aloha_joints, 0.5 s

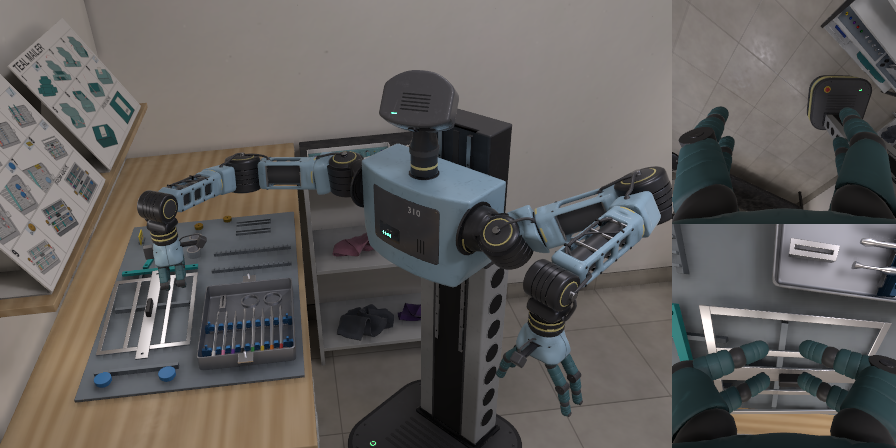R joints 85 60 -74 82 86 -101 -38, 521 -374 69, 0 0 -100, 50 87 0, 26, tips 19 -21 109, 19 21 109, -19 21 109, -19 -22 109. L joints 50 134 -47 132 118 -81 96, 252 441 111, 0 0 -100, 0 -100 0, 112, tips 19 66 131, 19 -66 131, -19 -66 131, -19 66 131. Torso joints 602. Base. Camera 1056 860 980, -56 -65 -51, -73 68 -6
[0.875, 2.343, -0.822, 2.307, 2.053, -1.407, 1.675, 1.00, 0.019, 0.066, 0.131, 0.019, -0.066, 0.131, -0.019, -0.066, 0.131, -0.019, 0.066, 0.131, 1.481, 1.044, -1.292, 1.439, 1.498, -1.761, -0.664, 0.23, 0.019, -0.021, 0.109, 0.019, 0.021, 0.109, -0.019, 0.021, 0.109, -0.019, -0.022, 0.109, 0.602, 0.000, 0.000, 0.000]

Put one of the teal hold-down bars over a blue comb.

[0.874, 2.342, -0.821, 2.307, 2.052, -1.407, 1.676, 1.00, 0.019, 0.066, 0.131, 0.019, -0.066, 0.131, -0.019, -0.066, 0.131, -0.019, 0.066, 0.131, 1.429, 1.208, -1.252, 1.341, 1.482, -1.744, -0.175, 0.20, 0.019, -0.020, 0.109, 0.019, 0.020, 0.109, -0.019, 0.019, 0.109, -0.019, -0.019, 0.109, 0.602, 0.000, 0.000, 0.000]
